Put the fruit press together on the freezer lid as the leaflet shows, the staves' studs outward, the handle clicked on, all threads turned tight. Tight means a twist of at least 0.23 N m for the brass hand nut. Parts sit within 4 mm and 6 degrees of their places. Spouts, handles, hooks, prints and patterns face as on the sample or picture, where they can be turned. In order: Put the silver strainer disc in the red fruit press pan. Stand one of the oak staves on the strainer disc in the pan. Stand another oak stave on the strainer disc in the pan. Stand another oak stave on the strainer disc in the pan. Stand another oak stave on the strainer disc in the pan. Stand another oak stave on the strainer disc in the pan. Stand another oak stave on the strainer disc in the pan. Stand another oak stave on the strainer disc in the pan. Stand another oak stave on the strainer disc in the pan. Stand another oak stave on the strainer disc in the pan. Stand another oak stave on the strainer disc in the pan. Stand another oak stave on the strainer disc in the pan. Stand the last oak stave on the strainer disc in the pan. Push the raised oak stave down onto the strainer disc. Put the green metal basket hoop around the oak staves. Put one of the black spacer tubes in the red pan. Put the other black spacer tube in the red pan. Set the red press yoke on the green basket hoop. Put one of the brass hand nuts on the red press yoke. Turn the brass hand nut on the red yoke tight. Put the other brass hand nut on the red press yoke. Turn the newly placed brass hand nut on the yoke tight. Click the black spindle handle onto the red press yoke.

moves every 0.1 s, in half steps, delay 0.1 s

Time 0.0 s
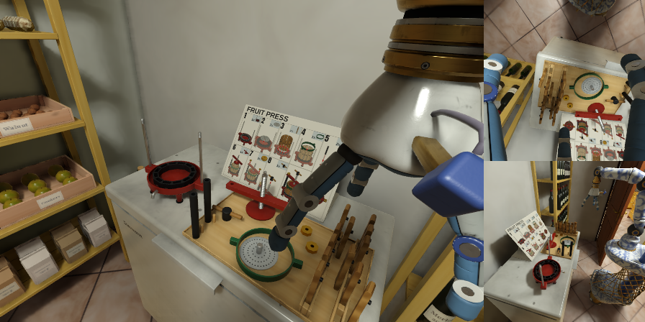C530 R532541289500600500439500579142t500418647i571541647m429541647e467488241

hold
R500494500
R500480500e500482500
R500464500e500464500
R500452500e500454500
R500446500e501456502
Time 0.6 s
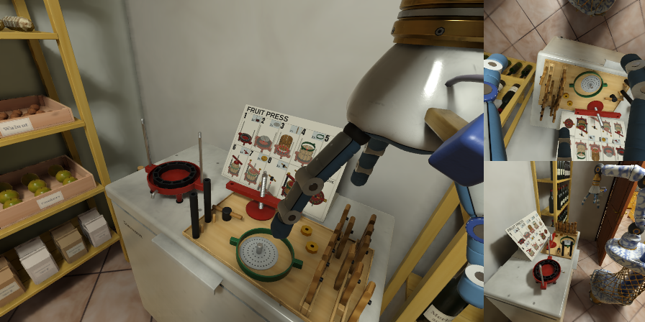C530 R532534289500600500439500579142t500418647i571541647m429541647e467482241

R500452500e500458500
R500458500e500458500
R500468500e499458498
R500484500e499470498
hold
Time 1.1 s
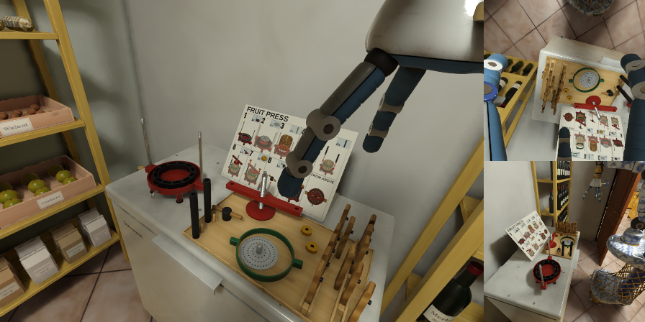C530 R532524289500600500439500579142t500418647i571541647m429541647e467472241

hold
hold
hold
hold
B503504503
B510511508
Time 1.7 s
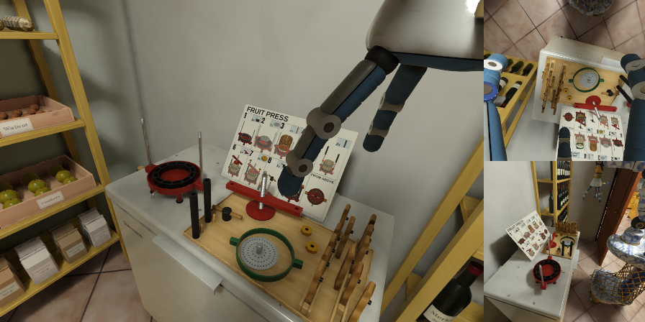C530 R531524289500600500439500579142t500418647i571541647m429541647e467472241

B518521514
B524529520
B530537525
B535542529
B539548533
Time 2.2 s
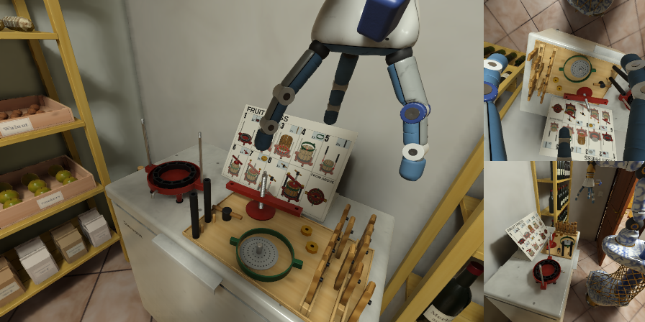C530 R526524318500600500433500574142t500418647i571541647m429541647e465472265

B541550535
B543552536
B542552535
B540550534
B537545531
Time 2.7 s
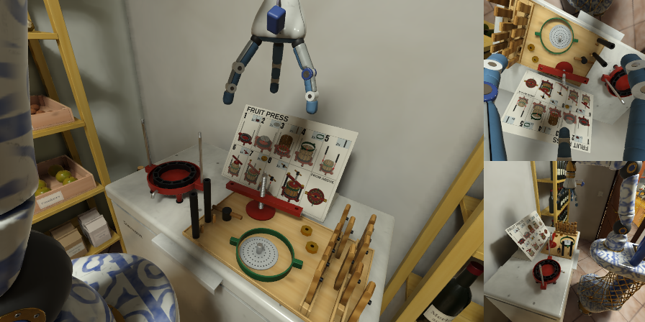C530 R512525364500600500424500565142t500418647i571541647m429541647e459472302

B533540528
B528533523
B521526518
B514517512
B507508506
